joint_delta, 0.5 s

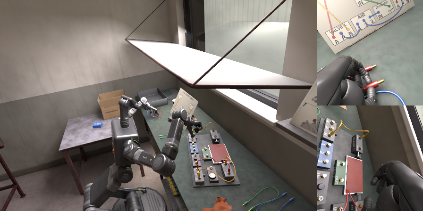R joints 132 66 -83 108 95 -84 1, 482 -298 273, 19 -25 -95, 79 61 0, 14, tips 17 27 107, 17 67 108, 6 44 74, -10 40 66, -22 39 59. L joints 7 64 33 82 93 -90 -25, 404 545 11, -9 -33 -94, -96 27 0, 0, tips 19 -34 106, 19 -55 109, 6 -44 69, -10 -40 61, -21 -40 55. Torso joints 174. Base. Camera 23 -1288 1025, 21 88 -42, 95 -29 -13

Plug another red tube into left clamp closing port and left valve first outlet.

R501500500500500499500501t500500499i500500500m500500501r500500499l500500500 L497519506503517496512499t502480487i505521484m500500495r500499496l500499497 B500500500
